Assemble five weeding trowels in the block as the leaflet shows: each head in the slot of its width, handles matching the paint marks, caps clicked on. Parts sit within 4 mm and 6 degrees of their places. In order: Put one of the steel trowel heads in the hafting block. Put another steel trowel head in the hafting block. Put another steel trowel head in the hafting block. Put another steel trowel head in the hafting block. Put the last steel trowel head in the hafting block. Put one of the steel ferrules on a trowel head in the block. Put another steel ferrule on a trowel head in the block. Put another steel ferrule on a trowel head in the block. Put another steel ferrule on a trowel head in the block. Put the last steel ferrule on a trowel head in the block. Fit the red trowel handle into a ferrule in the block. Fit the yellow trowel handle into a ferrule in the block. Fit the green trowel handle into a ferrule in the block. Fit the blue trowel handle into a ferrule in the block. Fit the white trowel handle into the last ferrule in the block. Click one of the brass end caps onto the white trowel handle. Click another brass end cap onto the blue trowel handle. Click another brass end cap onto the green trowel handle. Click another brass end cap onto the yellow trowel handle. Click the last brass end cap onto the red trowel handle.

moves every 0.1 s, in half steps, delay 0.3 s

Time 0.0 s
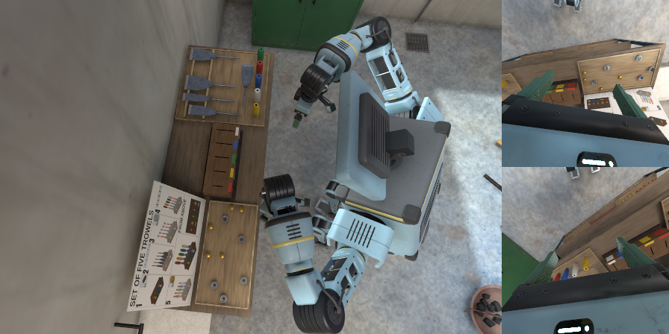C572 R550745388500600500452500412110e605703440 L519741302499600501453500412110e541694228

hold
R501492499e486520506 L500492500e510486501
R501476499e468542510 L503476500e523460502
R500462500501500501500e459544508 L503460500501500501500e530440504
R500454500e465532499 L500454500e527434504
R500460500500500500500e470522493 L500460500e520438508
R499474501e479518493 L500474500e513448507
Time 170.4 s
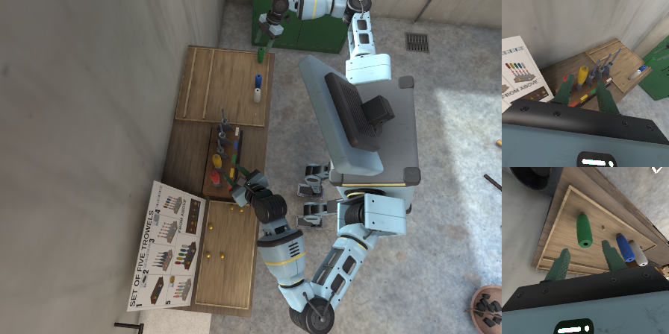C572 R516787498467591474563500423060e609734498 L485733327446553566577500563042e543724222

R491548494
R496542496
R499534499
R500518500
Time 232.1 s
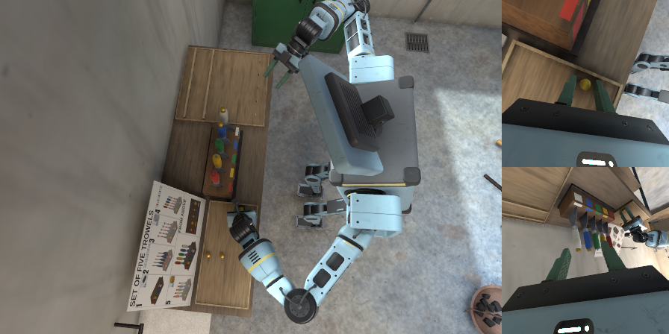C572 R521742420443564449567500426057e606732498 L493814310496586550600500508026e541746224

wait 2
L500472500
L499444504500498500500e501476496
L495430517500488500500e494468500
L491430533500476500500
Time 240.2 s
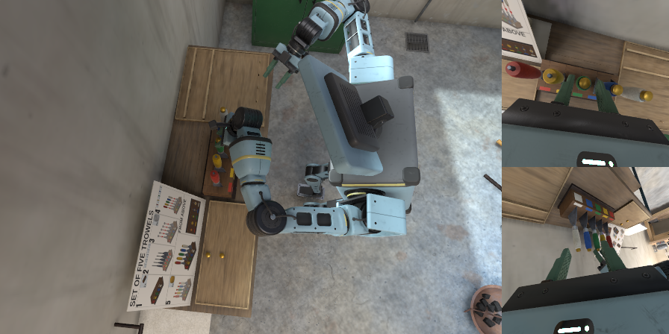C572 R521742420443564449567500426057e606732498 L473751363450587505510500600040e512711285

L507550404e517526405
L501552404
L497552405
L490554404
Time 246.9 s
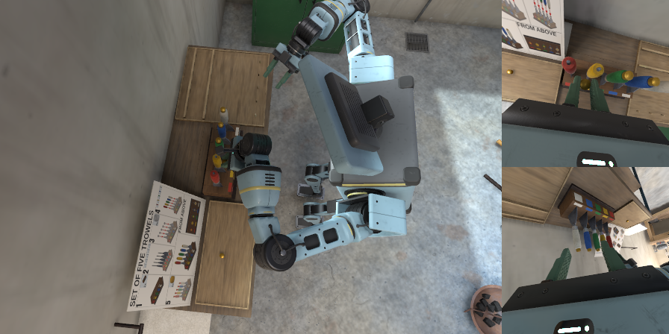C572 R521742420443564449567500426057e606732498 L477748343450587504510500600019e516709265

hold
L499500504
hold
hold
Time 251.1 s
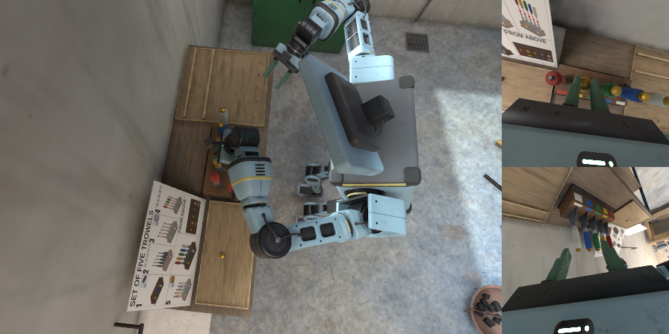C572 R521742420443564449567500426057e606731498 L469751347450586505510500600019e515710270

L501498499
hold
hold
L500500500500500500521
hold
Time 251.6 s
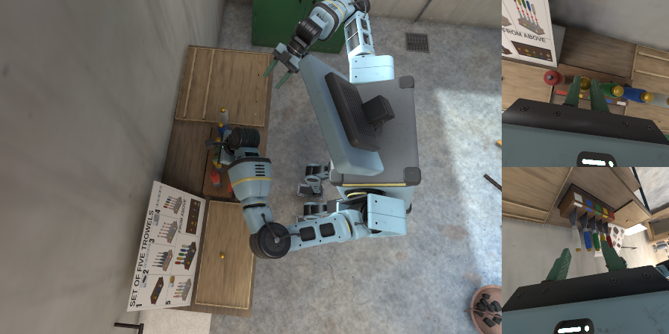C572 R521742420443564449567500426057e606731498 L469753347450586505510500600019e514711270

hold
hold
hold
hold
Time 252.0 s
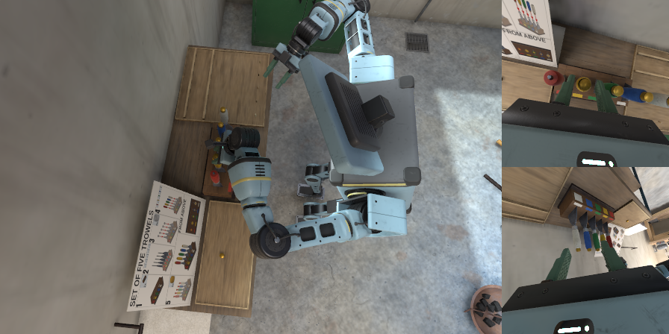C572 R521742420443564449567500426057e606731498 L469753347450586505510500600040e514711270

L523482497
L544470487
L542492457
L531528427
L518548412
L513554409
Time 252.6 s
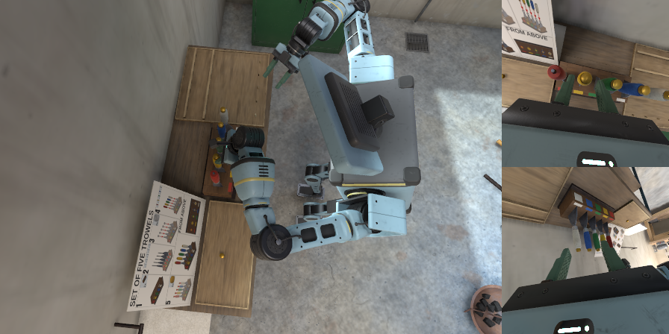C572 R521742420443564449567500426057e606731498 L475749345450586505510500600040e516710265

L511558411
L510558412e544534417
L506558411e550532423
L503556411e554534427
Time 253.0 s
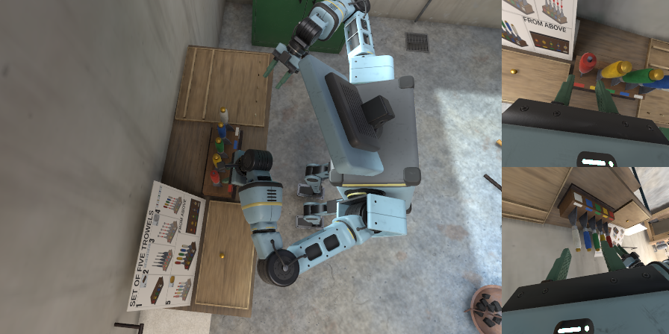C572 R521742420443564449567500426057e606731498 L479758328450586505510500600040e521716250

L498556412
L494558411
L491558411
L489558411
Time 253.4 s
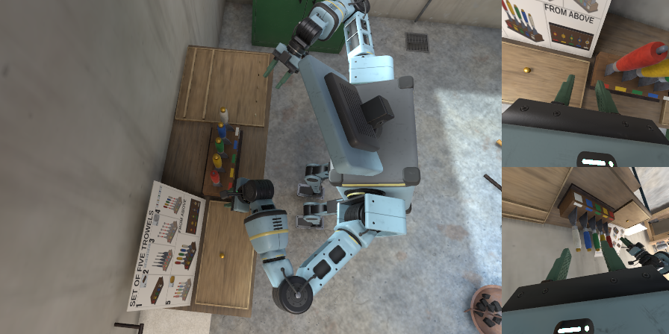C572 R521742420443564449567500426057e606732498 L481771309450586505510500600040e531723233

L484558413
L481556413e555518467
L480556414e549512472
L480558414e541510478
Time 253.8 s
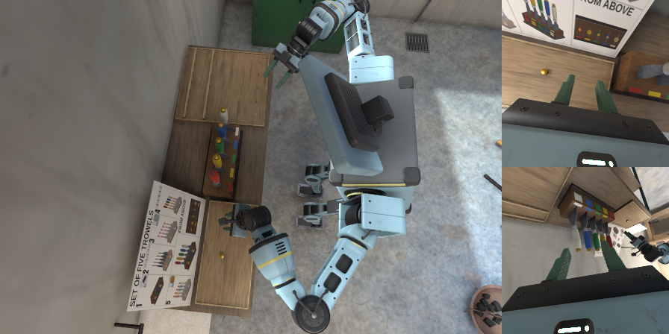C572 R521742420443564449567500426057e606732498 L479784289450587505510500600040e545731220

L485558427
L486550442
L492548465
L498542487
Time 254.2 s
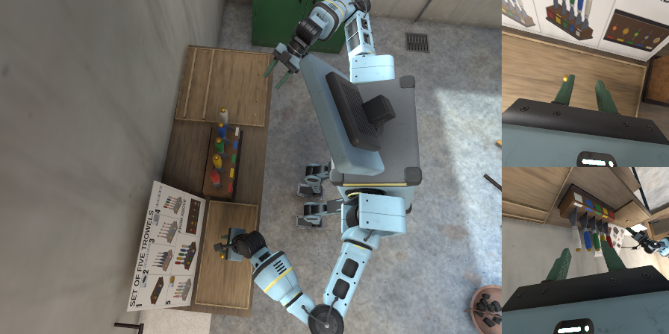C572 R521743420443564449567500426057e606731498 L475797270451587505510500600040e555735214

L500528500
L500516500
hold
L500502500
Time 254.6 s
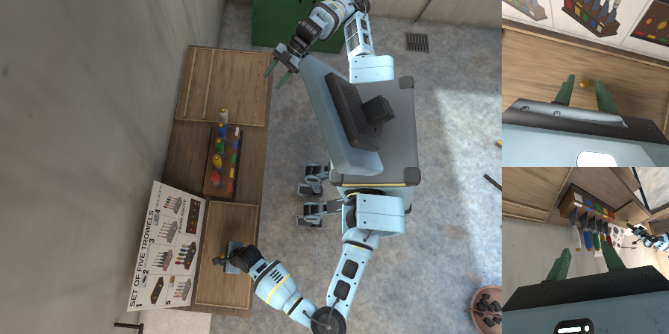C572 R521742420443564449567500426057e606732498 L473807261450587505510500600040e558737213

hold
hold
hold
L500508503
L499516504
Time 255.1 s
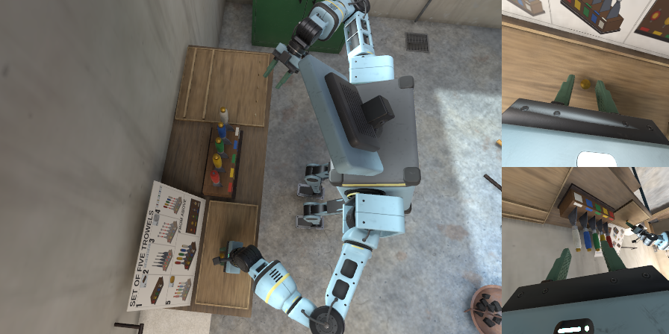C572 R521742420443564449567500426057e606732498 L473809261450587505510500600040e557738213

L500520503
L501518501
L500510500
L500504500
hold
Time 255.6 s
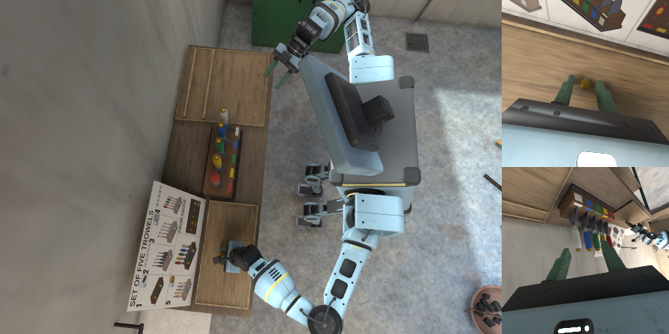C572 R521742420443564449567500426057e606732498 L473812262450587505510500600040e556739214

hold
hold
L500500500500500500460
hold
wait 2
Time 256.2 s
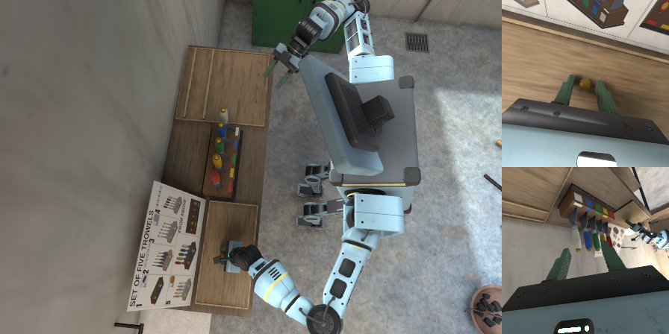C572 R521742420443564449567500426057e606732498 L473813262450587505510500600040e556739214

hold
hold
hold
hold
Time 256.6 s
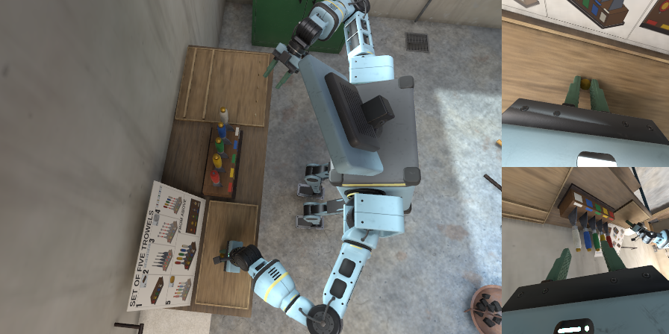C572 R521742420443564449567500426057e606732498 L473813262450587505510500600019e556739214

L500472500
L500444506
L500426525
L504424548e486480506
L504426565e468474516
L504430573e461478520
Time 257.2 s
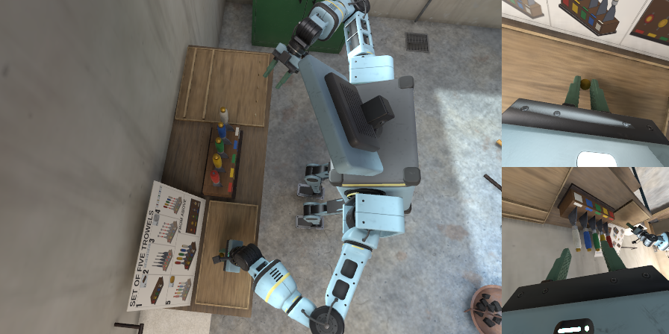C572 R521742420443564449567500426057e606732498 L473803264450586505510500600019e557737213

L506434575e457480525
L504432576
L504432576
L504434576
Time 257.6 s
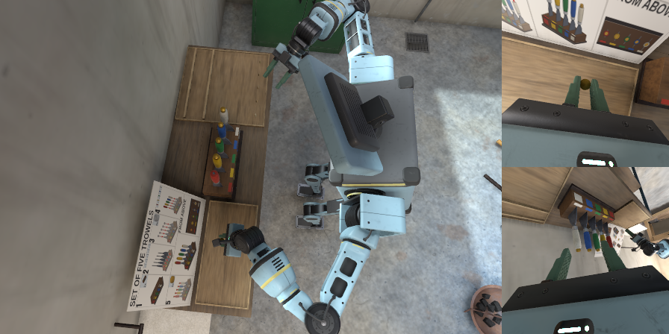C572 R521742420443564449567500426057e606732498 L474788280450586505510500600019e549732217

L506434578
L507434576e450462549
L506432575e454456550
L506432575e454458556
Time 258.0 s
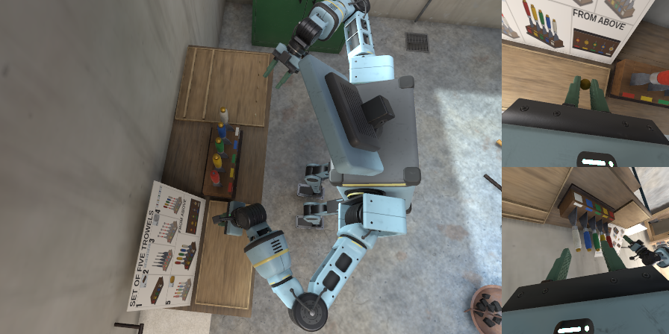C572 R521742420443564449567500426057e606731498 L475775294450587505510500600019e541728223

L506434575e460458559
L504436576
L500442572
L495456562
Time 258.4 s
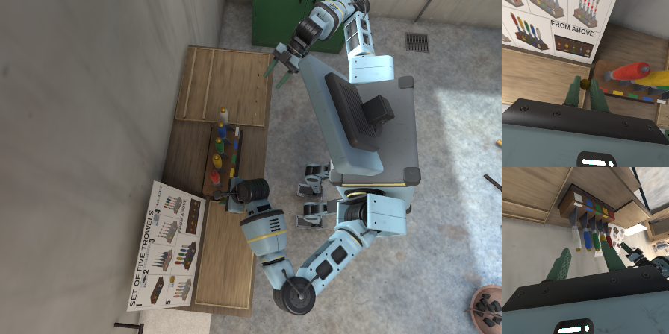C572 R521742420443564449567500426057e606732498 L476760311450587505510500600019e531719235

L488476550
L484492537
L486500523
L492500511
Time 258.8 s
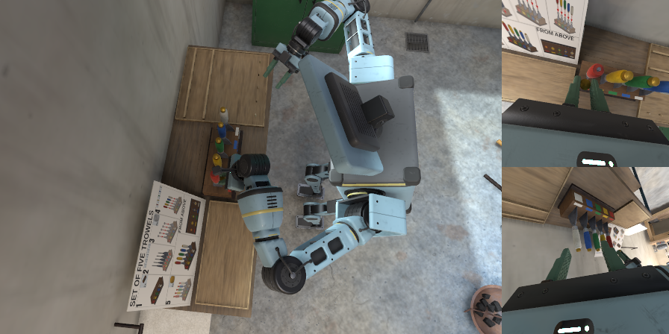C572 R521742420443564449567500426057e606732498 L476748326450587505510500600019e523712248

L496500504
L499500501
hold
hold
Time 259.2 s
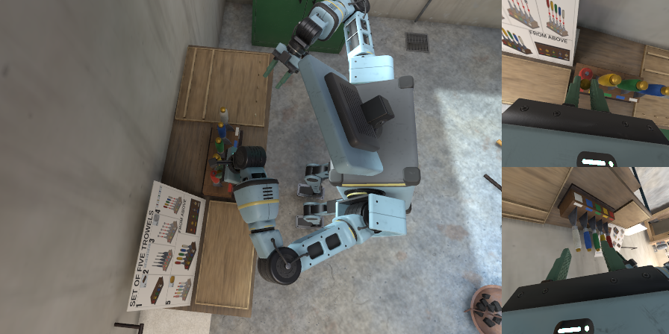C572 R521742420443564449567500426057e606732498 L473748330450587505510500600019e520711254

hold
L500500500
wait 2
L486502503
L475504506
L475508506
L480508503
hold
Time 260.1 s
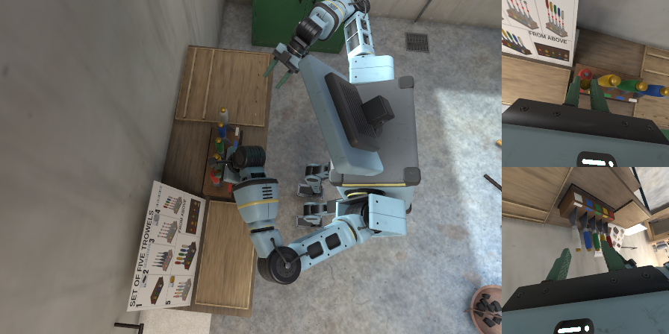C572 R521742420443564449567500426057e606732498 L472748331450586505510500600019e520711255

L497500500
hold
hold
L500508500
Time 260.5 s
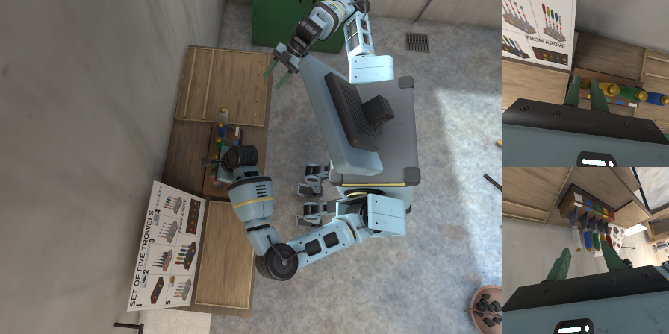C572 R521742420443564449567500426057e606732498 L468749331450587505510500600019e519712256

L500516500
L501514499
hold
hold
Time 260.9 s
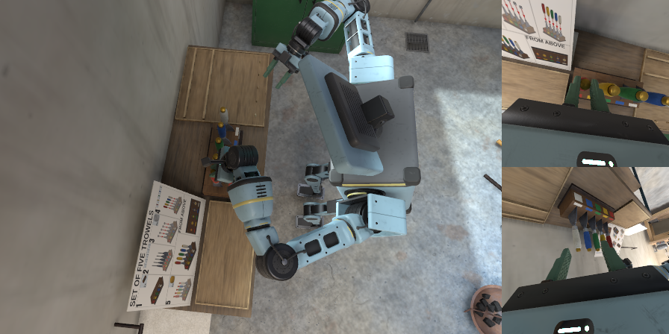C572 R521742420443564449567500426057e606732498 L468751332450586505510500600019e519712256

hold
L499504501
L499510501e500500500
L500514500e500500500
L501516499e500504497
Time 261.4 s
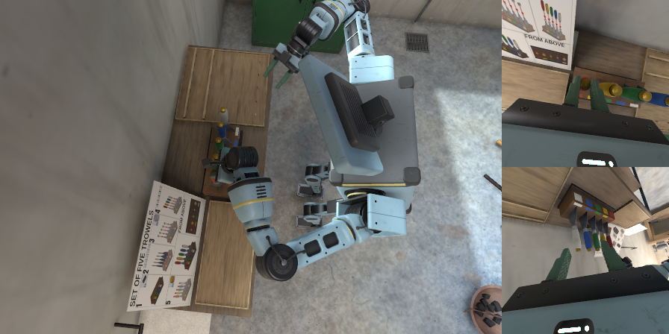C572 R521742420443564449567500426057e606732498 L468752331450586505510500600019e518713256

Le499504501
hold
hold
hold
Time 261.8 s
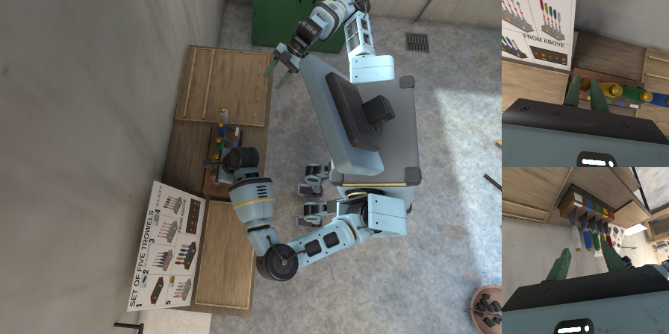C572 R521742420443564449567500426057e606731498 L468753332449586505510500600019e519713256

L501508499
L501500499
L499492499
L499486499
L500486500
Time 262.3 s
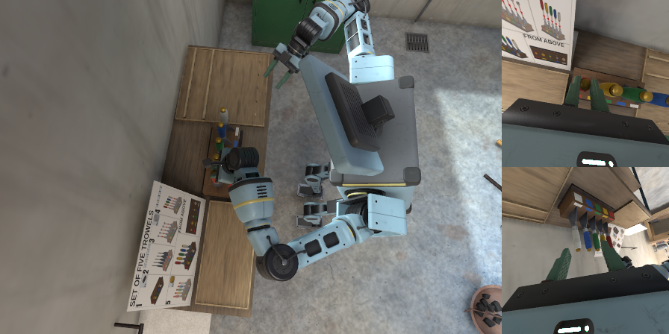C572 R521742420443564449567500426057e606732498 L468753331450586505510500600019e519713256

hold
hold
hold
hold
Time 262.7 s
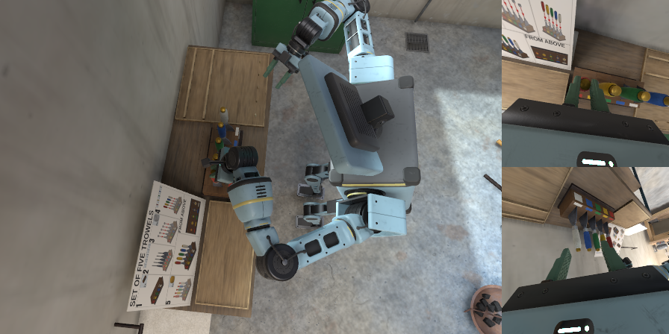C572 R521742420443564449567500426057e606732498 L468751331450587505510500600019e519712256

L500504500
L500512500
hold
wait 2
L501500501500500500521
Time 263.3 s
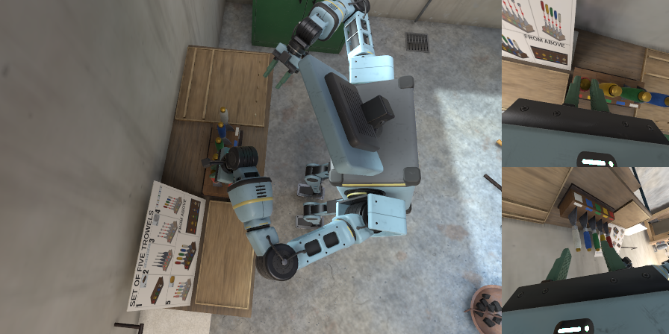C572 R521742420443564449567500426057e606732498 L468752331450586505510500600019e519713256

hold
hold
hold
hold
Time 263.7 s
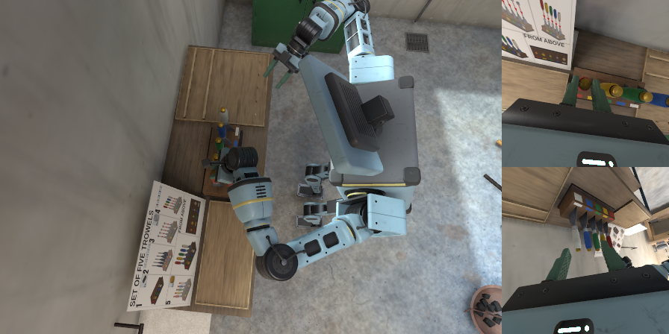C572 R521742420443564449567500426057e606732498 L468753332450586505510500600031e519713256

hold
L518484498500500500530
L537470497
L548460508
L551460522
L552466536
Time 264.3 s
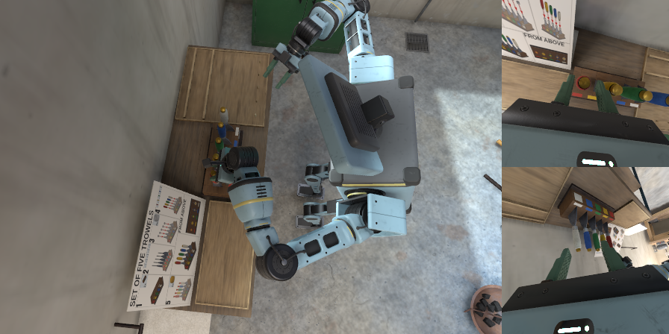C572 R521742420443564449567500426057e606732498 L469752332450587505510500600040e519712256

L547470543
L537478536e499470533
L527484526e500478523
L516490515
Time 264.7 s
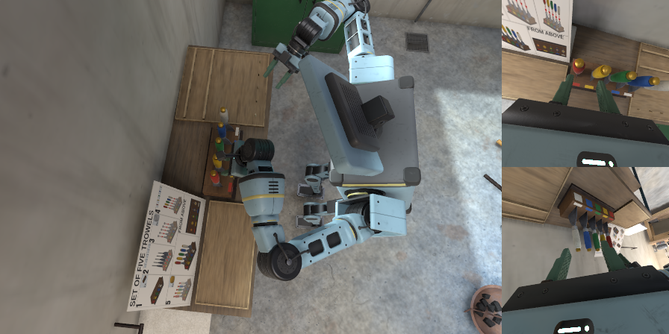C572 R521742420443564449567500426057e606732498 L480743336450586505510500600051e520707258

L509494508
L503496506
hold
hold
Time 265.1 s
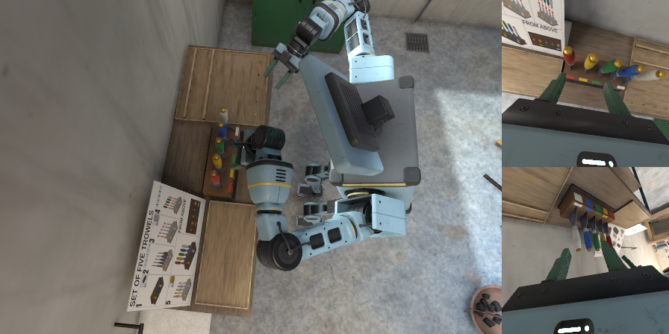C572 R521742420443564449567500426057e606732498 L487739342450586505510500600070e519702264

hold
hold
hold
hold
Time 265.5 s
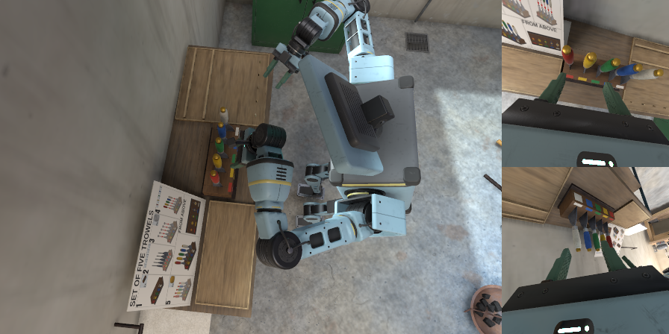C572 R521742420443564449567500426057e606732498 L487739343450586505510500600070e519702264

hold
hold
hold
hold
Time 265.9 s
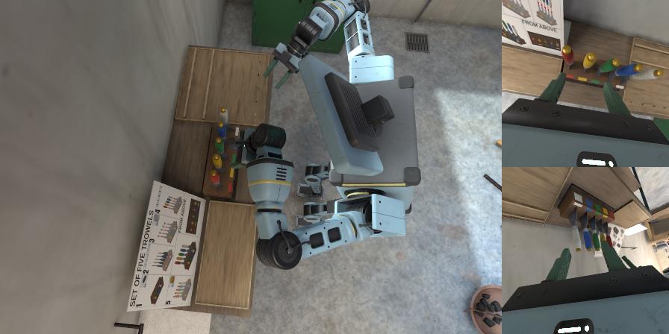C572 R521742420443564449567500426057e606732498 L487739343450586505510500600070e519702264

hold
hold
hold
hold
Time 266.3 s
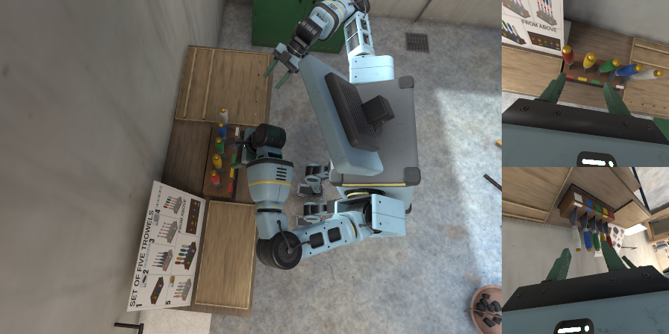C572 R521742420443564449567500426057e606732498 L487739343450586505510500600070e519702264

done
